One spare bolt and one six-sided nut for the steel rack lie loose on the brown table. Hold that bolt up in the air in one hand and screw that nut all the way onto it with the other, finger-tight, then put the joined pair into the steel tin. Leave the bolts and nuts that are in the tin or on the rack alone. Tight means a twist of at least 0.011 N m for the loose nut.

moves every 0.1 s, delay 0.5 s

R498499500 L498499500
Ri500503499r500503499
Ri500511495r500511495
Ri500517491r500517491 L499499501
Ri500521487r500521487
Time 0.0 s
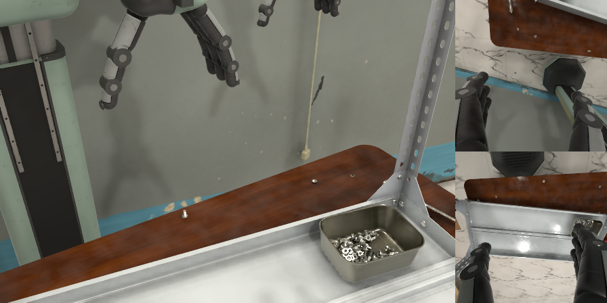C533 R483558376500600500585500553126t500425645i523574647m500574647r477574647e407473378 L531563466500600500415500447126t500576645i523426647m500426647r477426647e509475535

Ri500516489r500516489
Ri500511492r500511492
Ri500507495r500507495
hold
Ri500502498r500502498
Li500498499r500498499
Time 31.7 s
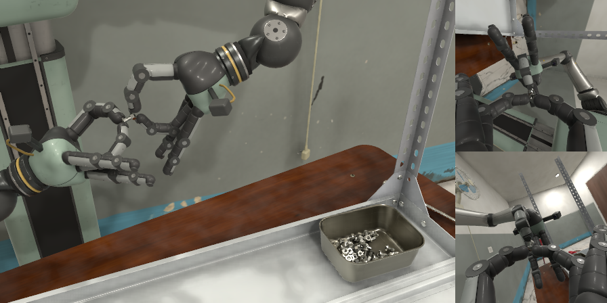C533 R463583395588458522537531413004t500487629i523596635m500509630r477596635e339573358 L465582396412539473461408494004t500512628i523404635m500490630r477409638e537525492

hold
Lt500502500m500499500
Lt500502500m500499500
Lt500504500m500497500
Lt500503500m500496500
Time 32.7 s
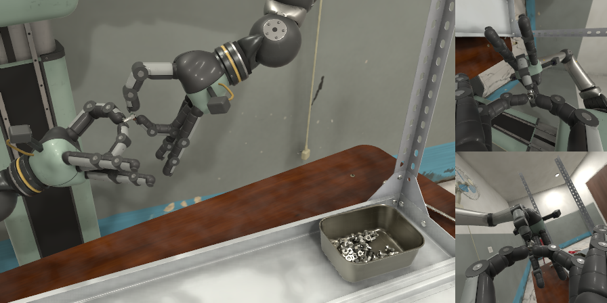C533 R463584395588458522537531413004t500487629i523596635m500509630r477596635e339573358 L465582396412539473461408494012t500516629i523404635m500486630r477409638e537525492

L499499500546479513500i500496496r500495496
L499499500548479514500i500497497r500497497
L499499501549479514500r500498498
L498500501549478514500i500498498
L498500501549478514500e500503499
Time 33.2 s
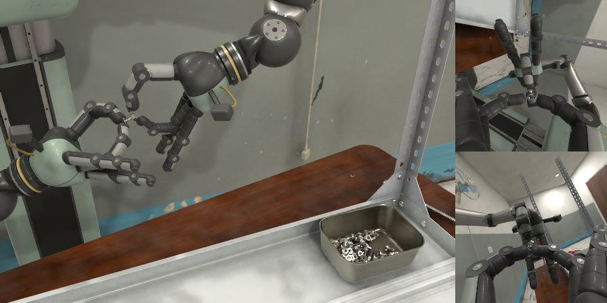C533 R463584395588458522537531413004t500487629i523596635m500509630r477596635e339573358 L466582397412539473477415453014t500517628i523401632m500484630r477400632e537526492

L499499500548479514500
L499499500547479513500
L498500500548479514500
L498499500548479514500
L499499500549479514500
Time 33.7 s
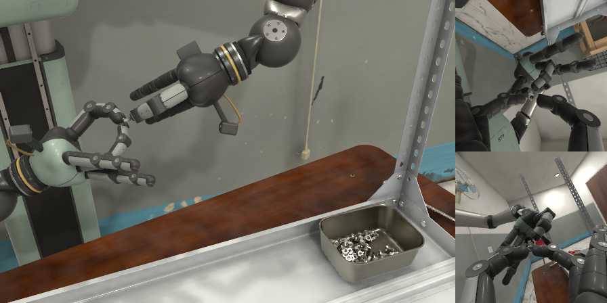C533 R463584395588458522537531413004t500487629i523596635m500509630r477596635e339573358 L465582397412539473521480404015t500517629i523398629m500484630r477401632e537529493

L499499500548479514500
L498499500548479514500e500502498
L498499500549479514500
L499499500549479513500
L499499501549478514500
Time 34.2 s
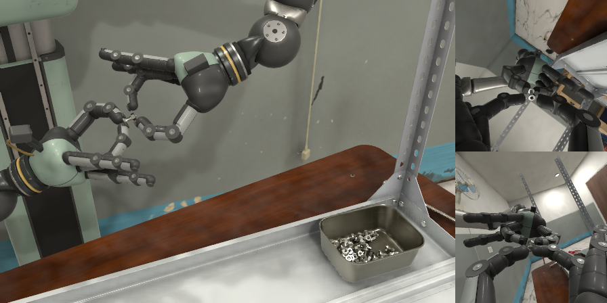C533 R463584395588458522537531413004t500487629i523596635m500509630r477596635e339573358 L465582396412539473547573451015t500517629i523398629m500484630r477401632e537532493

L499499501548478514500
L499500501548479514500
L498500500545481512500
L498499500530490506500
L499499500512499500500
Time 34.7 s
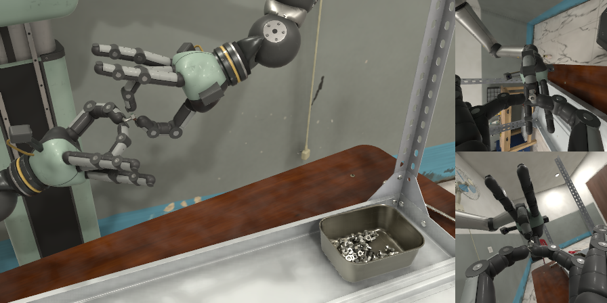C533 R463584395588458522537531413004t500487629i523596635m500509630r477596635e339573358 L465582396412539473523585548015t500517629i523398629m500484630r477401632e536534493

L499499500503502498500
hold
hold
L500499500
Lt500499500m500501500
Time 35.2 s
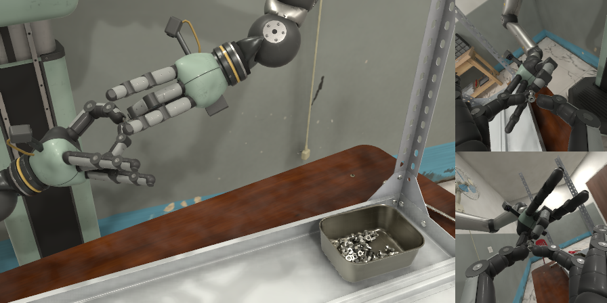C533 R463584395588458522537531413004t500487629i523596635m500509630r477596635e339573358 L465582396412541476499548588015t500517629i523398629m500484630r477401632e536536490

Lt500495500m500504500
L499499500
Lm500504500
Lt500502500m500504500
R499499501 Lm500504500
Lm500504500
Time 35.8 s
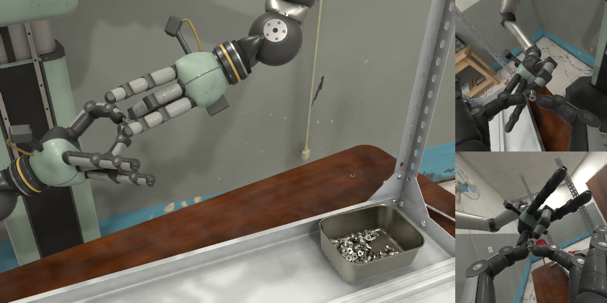C533 R463584395588458522537531413004t500487629i523596635m500509630r477596635e339573358 L465582396412542478501548588012t500516629i523398629m500486630r477401632e536536489

Lm500505500
Lt500498499i500500501m500501499
Li500503503r500499499
L498500501497502499500i500504504e501495497
L498500501479510495500t500498500i500506505m500501500r500500499
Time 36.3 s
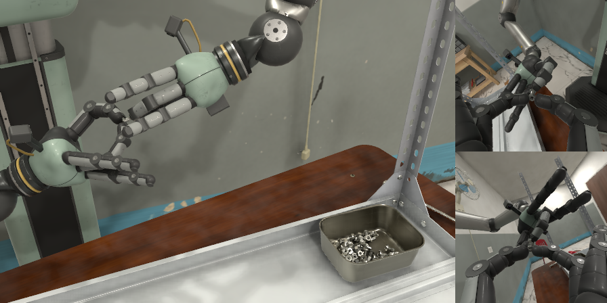C533 R463583395588458522537531413004t500487629i523596635m500509630r477596635e339573358 L465581396412542478501548588007t500515629i523398629m500491630r477401632e536536489

L499499501461518491500i500503502r500499499
L499499501453522489500r500499499
L498499501452523488500i500502501m500502499
L498499501452523488500
L498500501451524488500
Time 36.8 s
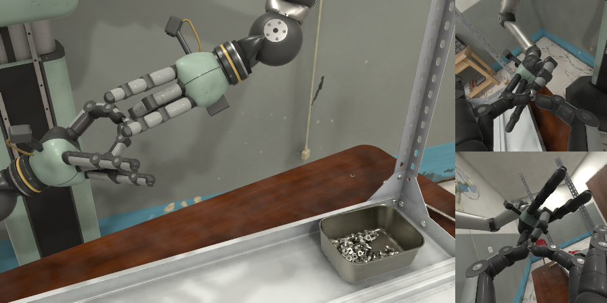C533 R463584395588458522537531413004t500487629i523596635m500509630r477596635e339573358 L465582396412542478508559580005t500514628i523401632m500492630r477403634e536534489

L499500501452524489500e501493496
L499500501452523489500
L499500500451523488500m500502500
L499500501451523488500
L498499500451523489500
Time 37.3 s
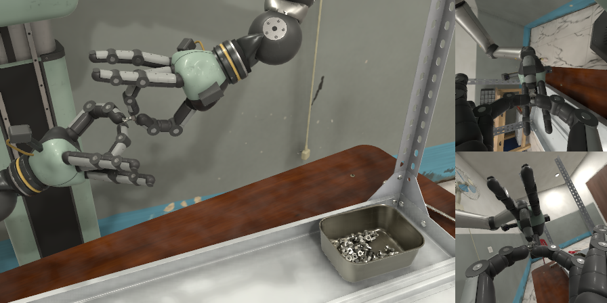C533 R463584395588458522537531413003t500487629i523596635m500509630r477596635e339573358 L465581396412542478545589494005t500514629i523405635m500492630r477405635e537532490

L498499500452523489500e502492495
L499500500451524488500
L499500500451524488500
L499500500452523488500
L499500500452523489500
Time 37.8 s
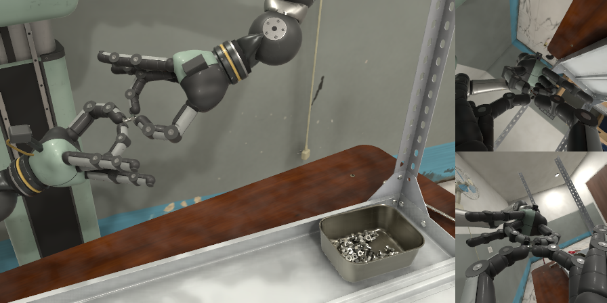C533 R463583395588458522537531413003t500487629i523596635m500509629r477596635e339573358 L465582396412542477538532413005t500514629i523405635m500492630r477405635e537529489

L499499500451523489500
L498499500451523489500
L498499500451523488500e500492497
L499500501456521489500
L499500501473513493500
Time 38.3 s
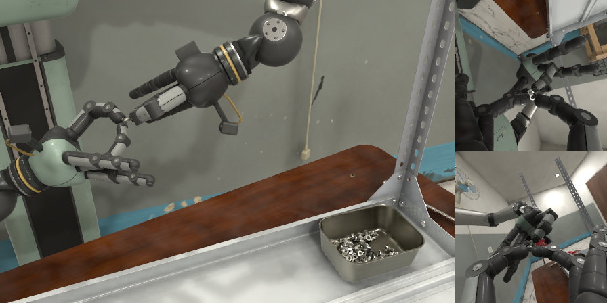C533 R463583395588458522537531413003t500487629i523596635m500508629r477596635e339573358 L465582396412542478492442419005t500514629i523405635m500491631r477405635e537526488

L498500500491505498500m500502499r500498498
L498499500m500501500r500499499
Lt500501500m500499500r500499500
hold
Lt500502500m500498500
